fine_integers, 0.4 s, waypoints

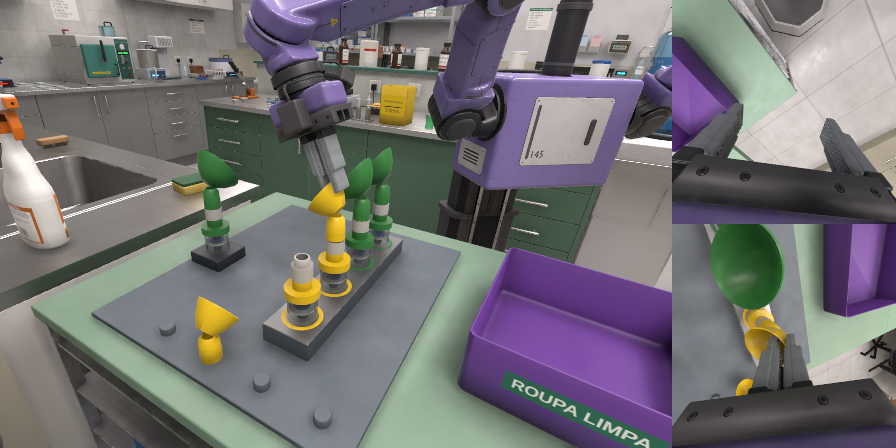R 356 -570 207, 27 30 -91, 61 68 40, 8. L 423 18 282, 0 0 -100, 0 100 0, 94. Base. Camera 810 -666 371, -88 19 -44, 20 98 4
35601,-57024,20681,10518,27442,5818,815,42313,1850,28192,-5,31406,-14,9400,0,0,0

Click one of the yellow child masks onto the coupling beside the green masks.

36000,-57245,19201,10539,27462,5825,50,42346,1810,28179,-5,31410,-9,9400,10,1,-2
